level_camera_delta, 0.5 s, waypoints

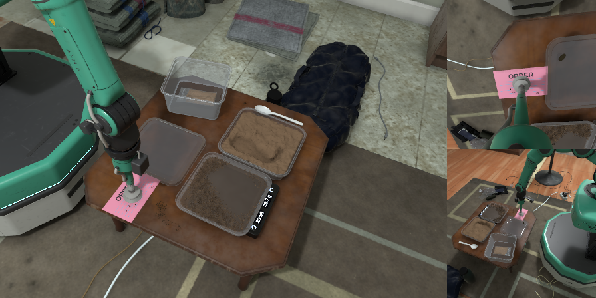R -152 740 460, 0 100 0, 42 0 91, 0. Camera 986, 6 77 64, 100 -8 0

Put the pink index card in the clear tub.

R495491487
